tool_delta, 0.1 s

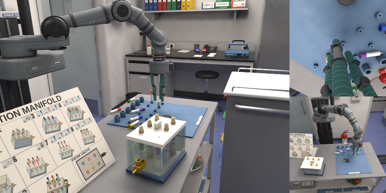R 66 421 1248, 0 100 0, -37 0 -93, 30. Base. Camera 509, -1 31 95, 100 3 0

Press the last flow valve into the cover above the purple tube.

R486460512501500500500 B500500500
